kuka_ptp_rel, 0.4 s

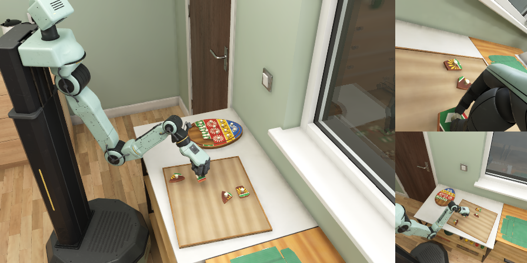R joints 5 14 118 -15 -97 18, 614 -77 829, 1 0 -100, 87 -48 1, 1, tips 19 42 149, 22 71 150, 8 53 80, -13 49 72. Torso joints 530. Base. Camera 762 -1345 2025, -10 79 -60, 99 11 -2

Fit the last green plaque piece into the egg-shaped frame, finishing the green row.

PTP_REL {A1 -5.30, A2 0.82, A3 1.69, A4 10.63, A5 -0.65, A6 -13.28}
GRIP(0.2)
SET_middle({middle_x 0.0, middle_y 0.6, middle_z -1.4})
SET_ring({ring_x 0.0, ring_y 0.8, ring_z -2.4})
